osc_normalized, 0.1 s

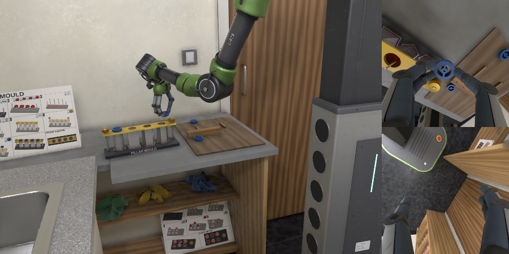R 179 -159 904, 26 16 -95, 72 62 30, 126, tips 0 -75 146, 12 74 147, -12 74 147. L 527 490 998, 5 -3 -100, 66 -75 5, 32, tips 0 24 145, 12 -25 146, -12 -25 146. Base. Camera -814 583 1384, 93 -14 -33, -17 -98 -6

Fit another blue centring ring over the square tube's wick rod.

[0.000, 0.000, 0.000, 0.000, 0.000, 0.000, -1.00, 0.000, 0.000, 0.000, 0.000, 0.000, 0.000, 0.000, 0.000, 0.000, -0.048, 0.094, 0.032, -0.002, 0.003, 0.103, 0.73, 0.000, 0.000, 0.000, 0.000, 0.000, 0.000, 0.000, 0.000, 0.000, 0.000, 0.000, 0.000]
